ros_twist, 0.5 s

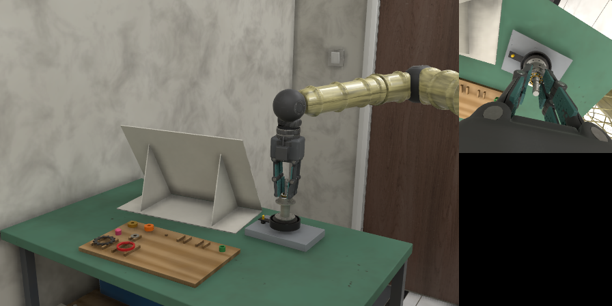R 505 -492 141, 1 0 -100, -92 40 -1, 24. Base. Camera 602 861 614, 4 -96 -27, -100 -4 0

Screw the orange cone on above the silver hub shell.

twist: {linear: {x: 0.000, y: 0.000, z: 0.000}, angular: {x: 0.00, y: 0.00, z: 0.00}}
gripper: {position: 0.036}
cmd_vel: {linear: {x: 0.000, y: 0.000}, angular: {z: 0.000}}
